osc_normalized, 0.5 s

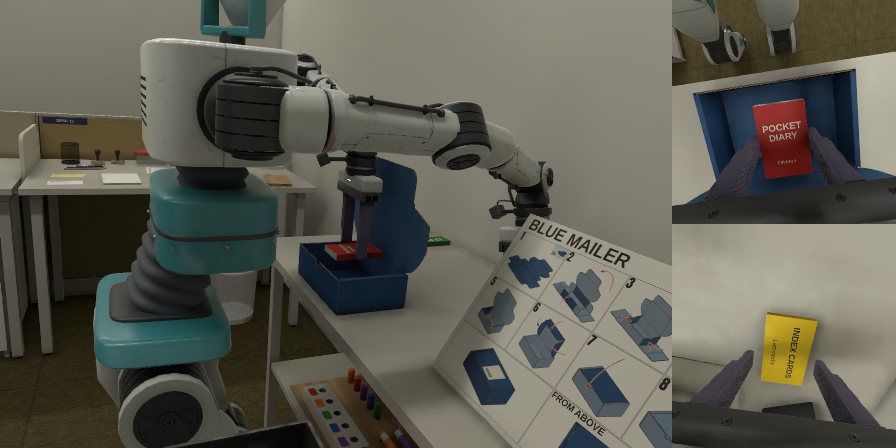R 628 -187 50, 1 -25 -97, 100 3 0, 89. L 368 101 100, 0 0 -100, 0 100 0, 70. Base. Camera -107 -871 447, 39 88 -27, 92 -38 8

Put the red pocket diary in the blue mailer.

[0.013, 0.006, -0.176, -0.013, -0.003, 0.013, -0.39, -0.002, -0.005, -0.403, 0.000, 0.000, 0.014, -0.01, 0.000, 0.000, 0.000]
